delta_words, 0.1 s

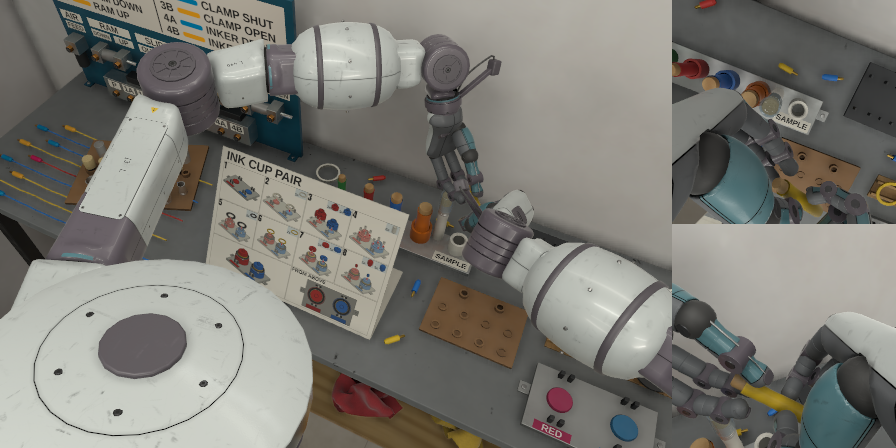R 282 838 660, -26 82 52, 89 -1 46, 3, tips 24 41 133, 27 73 135, 9 55 79. L 262 802 694, 40 52 -75, 27 -85 -44, 23, tips 21 -36 153, 34 -80 155, 9 -79 154. Base. Camera 1059, 0 80 61, 100 -1 0

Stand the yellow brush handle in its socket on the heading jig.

R right 0 close 3t501505498i500496498m500500500 L right 0 close 3t500497500i500502500m500501500 B500500500
